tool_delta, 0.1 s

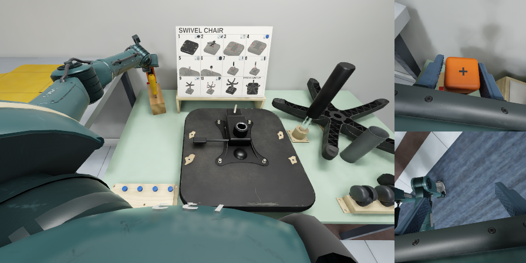R 484 337 -98, -1 100 -1, 85 0 -53, 110. L -243 391 803, -11 58 81, 99 0 13, 54. Base. Head 32 48. Camera 588, 0 74 67, 100 0 0

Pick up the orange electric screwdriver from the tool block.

L500499500509500493500
